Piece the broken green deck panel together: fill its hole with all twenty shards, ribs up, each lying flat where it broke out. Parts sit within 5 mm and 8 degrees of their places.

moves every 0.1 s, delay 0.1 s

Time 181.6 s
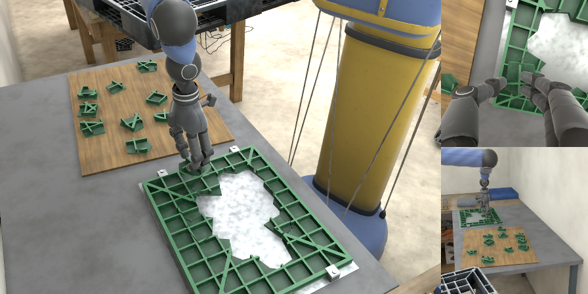C541 R481669432501600499560499420025t500473676i515520678m485521678e441547528

R539497455500507500500e523502449
R540499456499506500500
R539498455499506500500
R538498456499506500500
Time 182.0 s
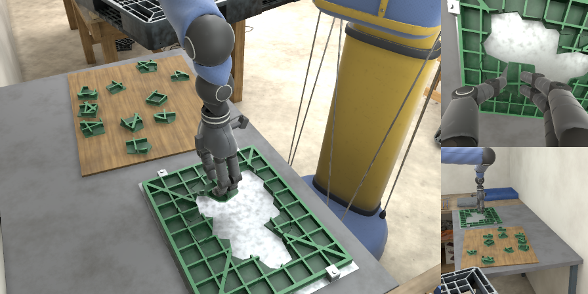C541 R498669411501600499551499414025t500473676i515520678m485521678e451546505

R540498455499505500500e532505454
R539499457499504500500e535489451
R535500461499504501500e535489455
R531502465499504501500t500509497m500492497e531500465
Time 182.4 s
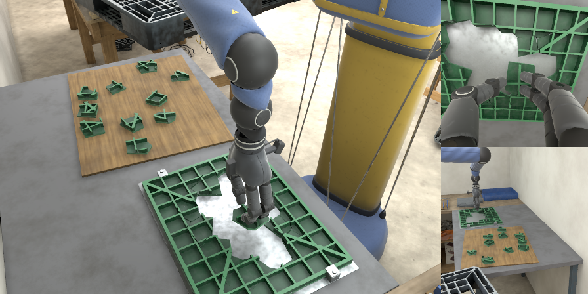C541 R515669391501600499544498410025t500473676i515520678m485521678e465545484

R525506472
R518510480499502500500
R511512488
R505512495
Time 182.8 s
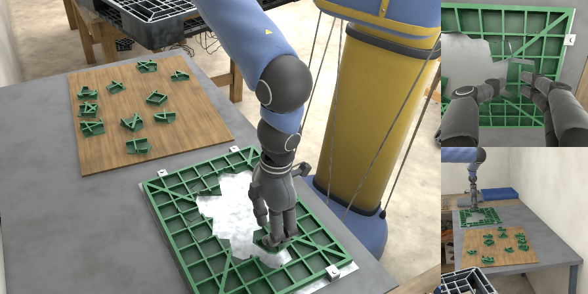C541 R524672380501600499540499408025t500473676i515520678m485521678e477547471

R503509499
R502505500
R502502500
hold
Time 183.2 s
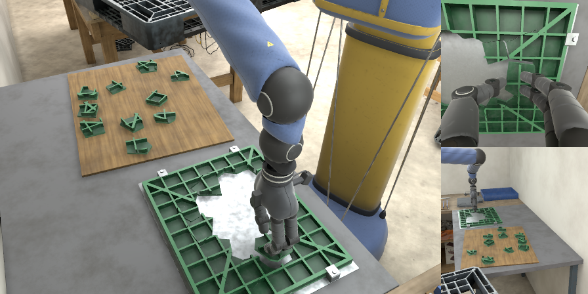C541 R525676379501600498540498409025t500473676i515520678m485521678e479550470

R501500501
hold
hold
hold
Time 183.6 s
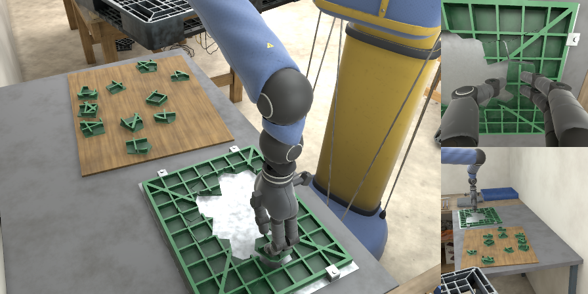C541 R525677379501600498540498409025t500473676i515520678m485521678e479551470

R502500500
R502501500501501500500
R501502500
R501503500500500500500
R501504501
